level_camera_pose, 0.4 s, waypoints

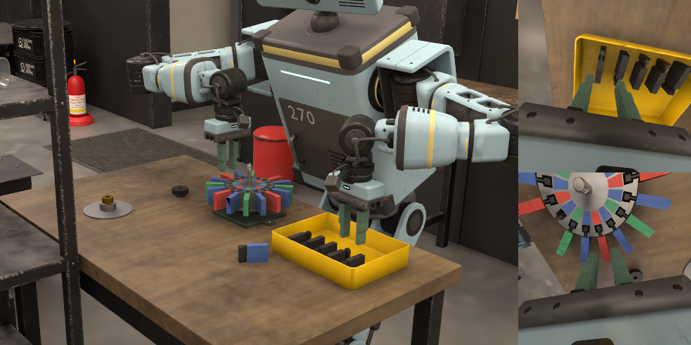R -68 576 1747, -1 100 0, -75 0 -66, 22. L 200 592 1365, 1 100 0, -62 1 78, 34. Base. Camera 682, 1 32 95, 100 -2 0
R483644687499600500425500434022 L550648591501600500438501578034 B500500500

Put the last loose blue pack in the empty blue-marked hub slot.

R483644687500600500425500434022 L515649602515599503474501597034
